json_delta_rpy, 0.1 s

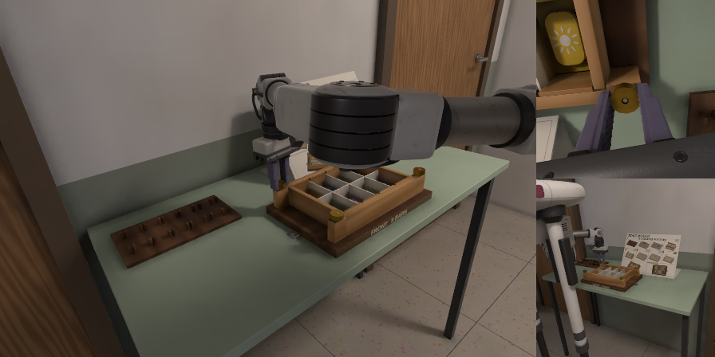R 728 172 89, 0 -1 -100, -9 100 -1, 25. Base. Camera 168 612 445, 73 -53 -44, -61 -79 -7

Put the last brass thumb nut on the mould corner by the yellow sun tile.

{"arm": {"position": {"x": -0.4, "y": -0.4, "z": 0.0}, "grip": 0.32}}
